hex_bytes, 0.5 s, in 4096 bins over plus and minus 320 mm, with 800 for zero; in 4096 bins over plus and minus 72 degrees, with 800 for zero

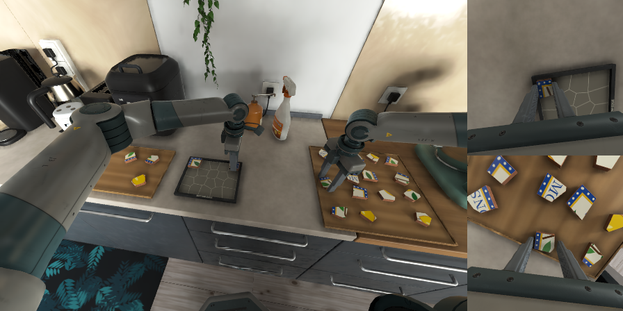R 346 557 398, 0 100 0, 18 0 -98, 55. L 2 557 484, 0 100 0, -16 0 -99, 32. Base. Head -6 46. Camera 585, 0 72 69, 100 0 0

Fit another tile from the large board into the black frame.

7FF7FF8037FD7FE800BA0800800800800800800FFF800800800800800
